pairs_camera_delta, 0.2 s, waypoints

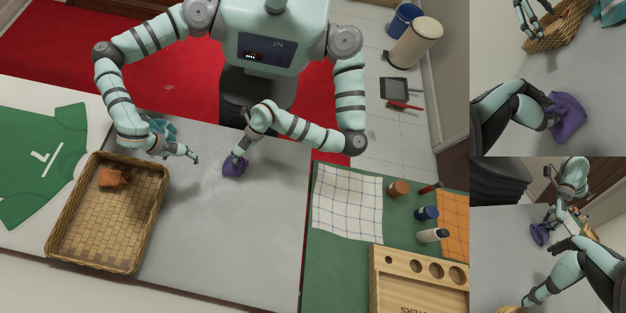R -178 7 828, -7 42 90, 100 5 5, 81, tips 13 -11 103, 18 87 105, 3 90 105. L 12 3 914, -6 42 90, 63 -69 37, 8, tips 13 -27 104, 18 -47 106, 4 -49 106. Base. Camera 883, 6 -42 -91

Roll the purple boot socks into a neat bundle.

R: position x=+0 y=+0 z=+0 thumb thumb_x=+0 thumb_y=+0 thumb_z=+0 index index_x=+0 index_y=+2 index_z=-1 middle middle_x=+0 middle_y=+0 middle_z=+0 | L: position x=-1 y=+2 z=-1 grip=+42 thumb thumb_x=-1 thumb_y=+20 thumb_z=+0 index index_x=+0 index_y=-24 index_z=-1 middle middle_x=+0 middle_y=-20 middle_z=+0 | base forward=+0 left=+0 turn_left=+0.0
